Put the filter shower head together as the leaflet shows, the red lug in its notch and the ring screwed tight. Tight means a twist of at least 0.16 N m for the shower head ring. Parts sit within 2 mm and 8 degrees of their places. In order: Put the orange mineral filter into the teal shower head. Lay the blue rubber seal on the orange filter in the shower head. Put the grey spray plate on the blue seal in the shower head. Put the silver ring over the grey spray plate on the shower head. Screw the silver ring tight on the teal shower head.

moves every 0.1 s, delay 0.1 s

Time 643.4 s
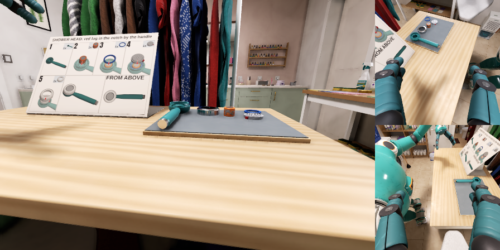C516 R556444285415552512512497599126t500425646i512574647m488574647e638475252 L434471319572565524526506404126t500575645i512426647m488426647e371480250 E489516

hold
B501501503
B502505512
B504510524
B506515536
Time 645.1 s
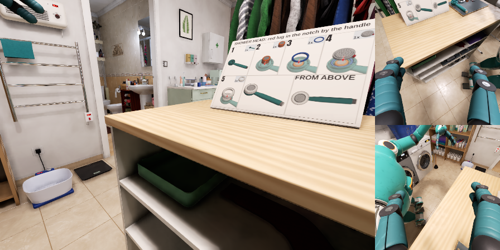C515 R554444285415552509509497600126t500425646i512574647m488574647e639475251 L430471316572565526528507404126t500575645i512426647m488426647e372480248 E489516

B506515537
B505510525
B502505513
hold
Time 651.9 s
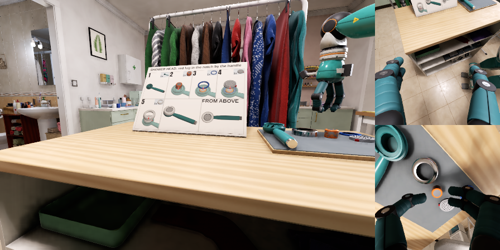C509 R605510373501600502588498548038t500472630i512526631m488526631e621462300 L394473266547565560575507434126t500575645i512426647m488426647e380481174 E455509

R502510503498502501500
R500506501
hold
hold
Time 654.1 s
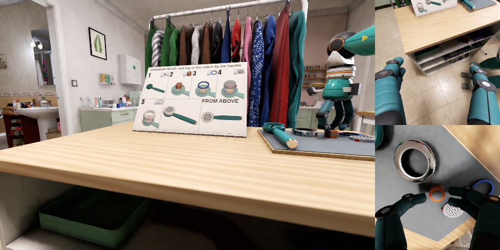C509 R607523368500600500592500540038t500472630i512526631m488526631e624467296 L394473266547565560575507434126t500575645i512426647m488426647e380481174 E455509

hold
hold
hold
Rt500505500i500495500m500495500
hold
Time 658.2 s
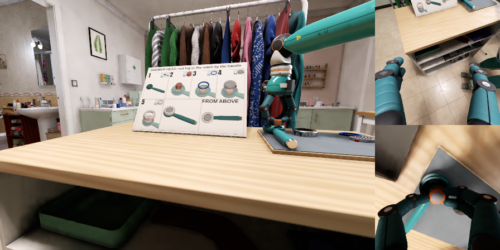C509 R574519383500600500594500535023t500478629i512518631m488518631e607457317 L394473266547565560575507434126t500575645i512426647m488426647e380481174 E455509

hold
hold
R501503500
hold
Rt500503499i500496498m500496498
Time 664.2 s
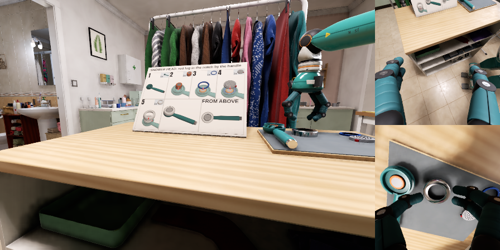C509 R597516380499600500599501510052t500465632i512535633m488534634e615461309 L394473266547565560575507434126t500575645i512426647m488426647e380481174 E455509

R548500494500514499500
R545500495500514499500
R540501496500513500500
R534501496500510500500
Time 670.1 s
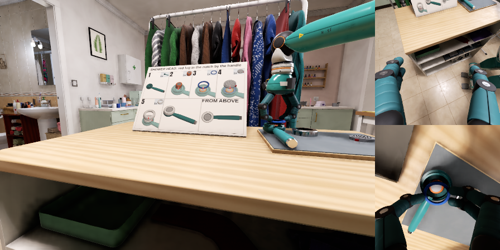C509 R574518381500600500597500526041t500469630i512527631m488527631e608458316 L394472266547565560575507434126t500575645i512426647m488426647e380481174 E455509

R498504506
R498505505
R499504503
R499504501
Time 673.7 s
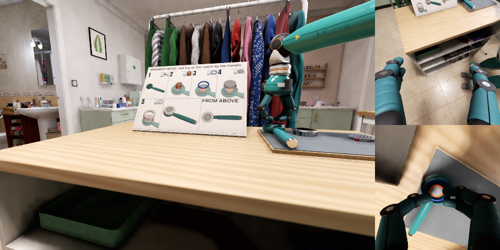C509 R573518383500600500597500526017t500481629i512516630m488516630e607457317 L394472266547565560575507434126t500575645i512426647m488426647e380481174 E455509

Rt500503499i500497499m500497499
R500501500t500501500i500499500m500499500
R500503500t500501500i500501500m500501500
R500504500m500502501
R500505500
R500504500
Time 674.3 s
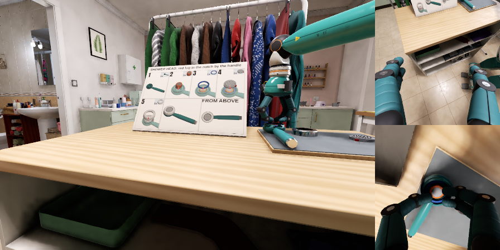C509 R573519383500600500597500526016t500482629i512516630m488516630e607457317 L394472266547565560575507434126t500575645i512426647m488426647e380481174 E455509

R500503500
R500502500
hold
R500500500
R500498500
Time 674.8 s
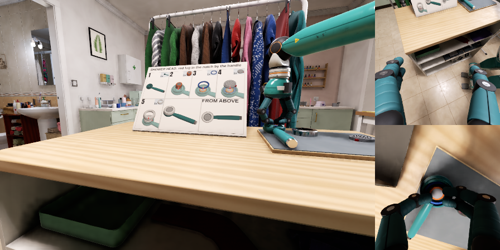C509 R573521383500600500596500526016t500482629i512516630m488516630e607457317 L394472266547565560575507434126t500575645i512426647m488426647e380481174 E455509

R500496500
R500494500
R500495500
hold
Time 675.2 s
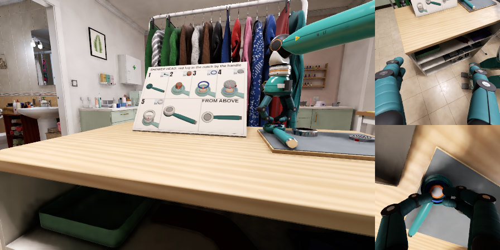C509 R573519383500600500597500526017t500482629i512516630m488516631e607457317 L394472266547565560575507434126t500575645i512426647m488426647e380481174 E455509

R500499500
hold
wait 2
R505495498500502500500t500492501i500508500m500509500e503498497
R511492494500504500500t500484502i500517502m500517502e508500492
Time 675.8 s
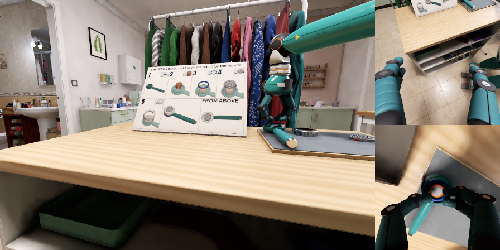C509 R573518383500600500597500526017t500482629i512516630m488516631e607457317 L394472266547565560575507434126t500575645i512426647m488426647e380481174 E455509

R521494489500507500500t500483504i500518504m500518504e514505487
R531498485500511500500e520509480
R539500481500514500500i500506502m500506502e523510475
R545501478499515500500i500502501e523510471
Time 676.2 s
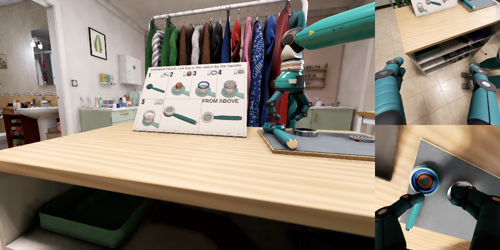C509 R582516378500600500599500515050t500466633i512533634m488533634e613459311 L394473266547565560575507434126t500575645i512426647m488426647e380481174 E455509

R547501477499516500500e522508468
R547501477500516500500
R545501477500516500500
R542501479499515500500
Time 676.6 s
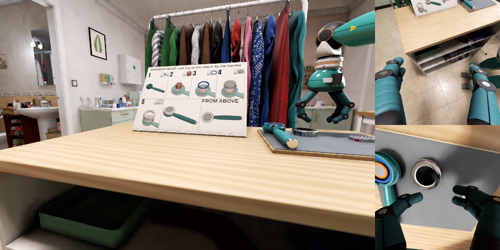C509 R605516367500600501599500488053t500464633i512535635m488535634e624464294 L394472266547565560575507434126t500575645i512426647m488426647e380481174 E455509

R536500483499512500500
R529500486500510499500
R519501490500507499500
R511502494500504500500
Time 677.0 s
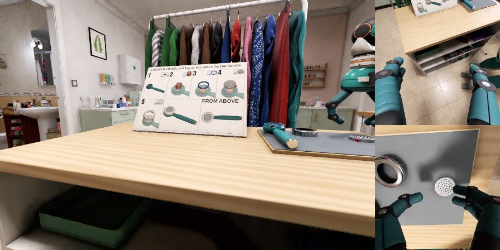C509 R618516360500600500596500472053t500464633i512535635m488535634e627465287 L394473266547565560575507434126t500575645i512426647m488426647e380481174 E455509

R506502497
hold
R501500500
hold
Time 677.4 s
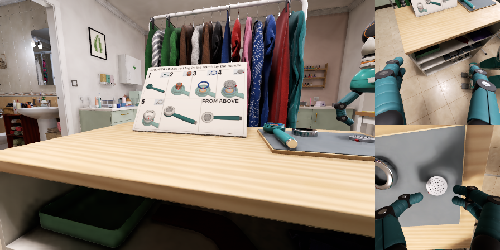C509 R621517358500600500595500468053t500464633i512535635m488535634e628466285 L394473266547565560575506434126t500575645i512426647m488426647e380481174 E455509

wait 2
R499504500500503500500
R499508501500505500500
R500511501500506500500
R500513501500507500500
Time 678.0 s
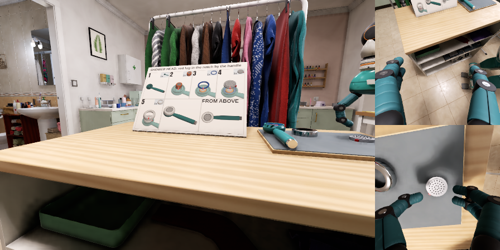C509 R621519358500600500593500463053t500464633i512535635m488535634e628466285 L394473266547565560575507434126t500575645i512426647m488426647e380481174 E455509

R500515501500507500500
R499516501500505500500
R499513500
R500509500
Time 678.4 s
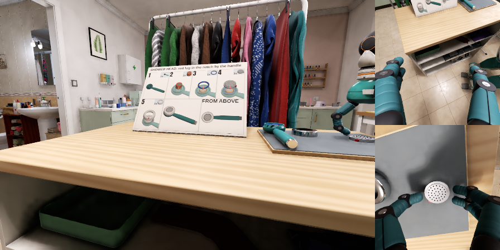C509 R621525359500600500590500456053t500464633i512535635m488535634e628468285 L394473266547565560575507434126t500575645i512426647m488426647e380481174 E455509

hold
R500502500
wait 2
Rt500506496i500495496m500495496
hold
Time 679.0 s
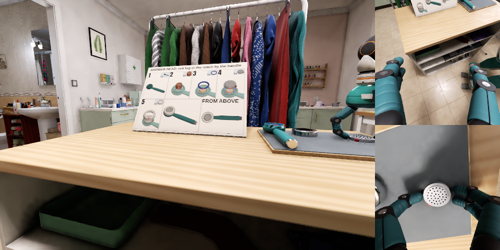C509 R621527359500600500590500455053t500465633i512535634m488535634e628469285 L394473266547565560575507434126t500575645i512426647m488426647e380481174 E455509

Ri500495497m500495497
Rt500499500i500496499m500501500
Rt500497502i500500499m500498500
Rt500500501i500499499m500496499
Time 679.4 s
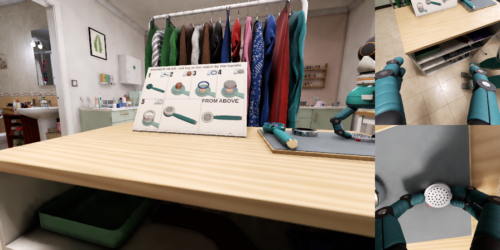C509 R621527359500600500590500456045t500469630i512531631m488531631e628469285 L394473266547565560575507434126t500575645i512426647m488426647e380481174 E455509

Rt500503500i500499499
Ri500498499
R500495500t500504498i500497500m500496499
R500487500
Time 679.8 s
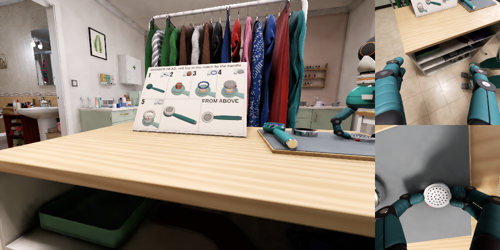C509 R621527359500600500590500456045t500468631i512530630m488529631e628469285 L394473266547565560575507434126t500575645i512426647m488426647e380481174 E455509

R495481502500498500500
R488478505500494500500t500503498m500496499
R480482509500489500500i500498499
R472491513500485500500
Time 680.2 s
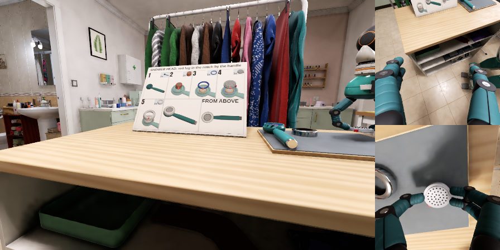C509 R619520360500600500591500459044t500468630i512529630m488529631e628466286 L394473266547565560575507434126t500575645i512426647m488426647e380481174 E455509

R467497516500483500500
R466500517500482500500
R466500516500482500500
R466500515500482500500
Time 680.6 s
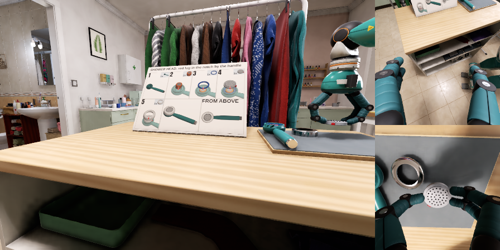C509 R605517366500600500599500484044t500468630i512529630m488529631e624464295 L394473266547565560575507434126t500575645i512426647m488426647e380481174 E455509

R465499516500482500500
R465499516500482500500
R466500516500482500500
R468500515501483500500
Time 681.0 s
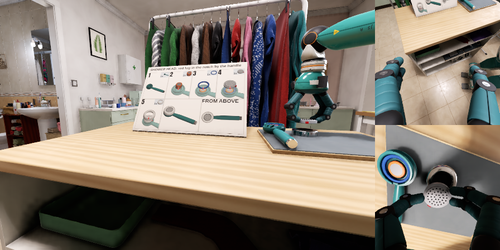C509 R590517374500600500599500512044t500468630i512529630m488529631e618462305 L394473266547565560575507434126t500575645i512426647m488426647e380481174 E455509

R472500513501485500500
R477499511500488501500
R483500508500491501500
R490502505500494500500
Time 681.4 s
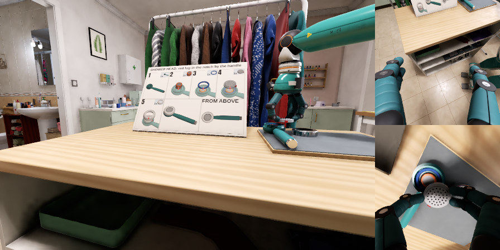C509 R577517380500600500594500534044t500468630i512529630m488529631e611460314 L394473266547565560575507434126t500575645i512426647m488426647e380481174 E455509

R494502502500497500500
R497501501
hold
hold
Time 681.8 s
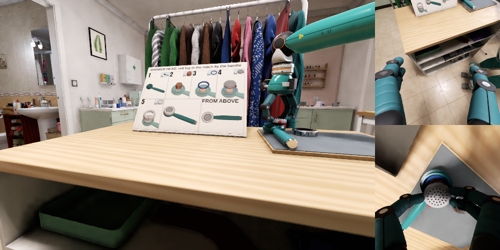C509 R574518381500600500592500540044t500468630i512529630m488529631e608459316 L394473266547565560575507434126t500575645i512426647m488426647e380481174 E455509

hold
hold
R500500500500499500500
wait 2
R498502503500501500500
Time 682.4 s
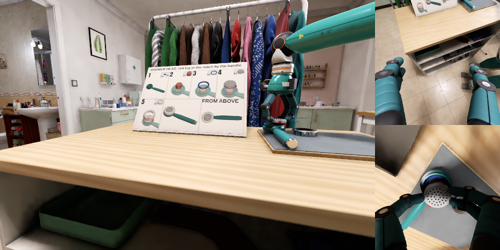C509 R574518381500600500591500540044t500468630i512529630m488529631e608459316 L394473266547565560575507434126t500575645i512426647m488426647e380481174 E455509

R496503505
R497503505
R498504503
R499504502
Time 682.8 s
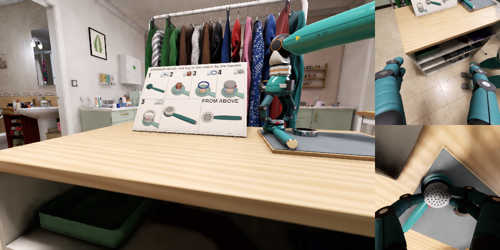C509 R573519383500600500592500540044t500468630i512529630m488529631e607458317 L394473266547565560575506434126t500575645i512426647m488426647e380481174 E455509

R500503501
R500502500t500503500i500497499
hold
hold
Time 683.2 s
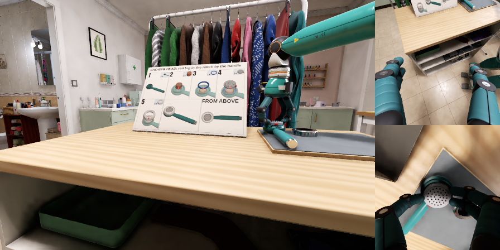C509 R573520383500600500592500540043t500468630i512529630m488529630e606458318 L394473266547565560575507434126t500575645i512426647m488426647e380481174 E455509

Rt500501500i500499500m500498500
Rt500500499i500500501m500499500
Rt500499501i500502500m500502500
Rt500497504i500503501m500503500
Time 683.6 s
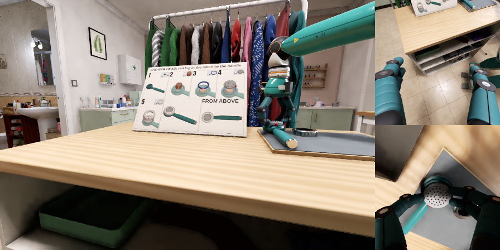C509 R573520383500600500592500540044t500468630i512529630m488529630e606458318 L394473266547565560575507434126t500575645i512426647m488426647e380481174 E455509

Rt500498504
hold
R501503500500501499500
Rt500497502
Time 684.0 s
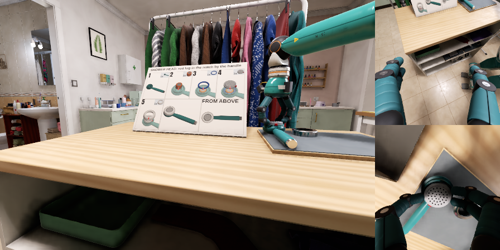C508 R572520383499600500592501540047t500467632i512531631m488531630e606458318 L394473266547565560575507434126t500575645i512426647m488426647e380481174 E455509

hold
Rt500496502
R501499500t500497501
R501491499t500497500
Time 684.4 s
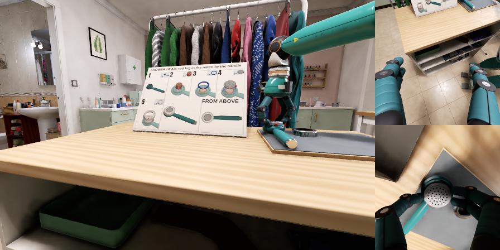C508 R572520383500600500592500539047t500467632i512531631m488531630e606458318 L394473266547565560575507434126t500575645i512426647m488426647e380481174 E455509

R500485500t500499499
R500483500t500501499i500502502m500503503
R500487500t500501500
R500494500t500500501i500502502
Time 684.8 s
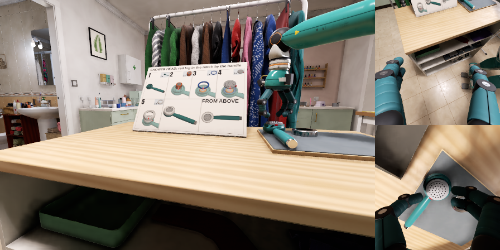C509 R573514383500600500592500539050t500465631i512532632m488533632e606458317 L394473266547565560575507434126t500575645i512426647m488426647e380481174 E455509

Ri500501501
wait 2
Rt500498502i500502502m500501502
Rt500489509i500511509m500510509
Rt500476513i500525513m500525513
Rt500468511i500532511m500532511
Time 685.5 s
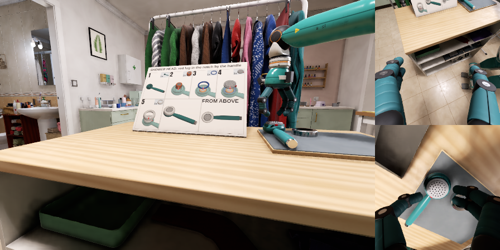C509 R573513383500600500592500539058t500462635i512537636m488537636e606458318 L394473266547565560575507434126t500575645i512426647m488426647e380481174 E455509

Rt500475506i500528505m500528505
Rt500484501m500516501
Rt500491499i500507500m500507500
Ri500502500
